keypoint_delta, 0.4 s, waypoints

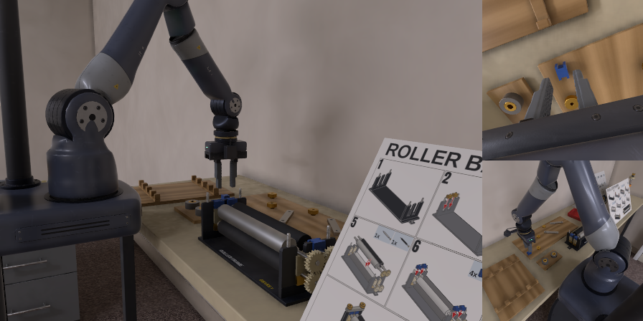R -43 276 1213, -1 100 0, 92 1 40, 31. Base. Camera 337, 0 17 99, 100 0 0

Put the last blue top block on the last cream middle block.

R499527499502501501502500501 B500500500
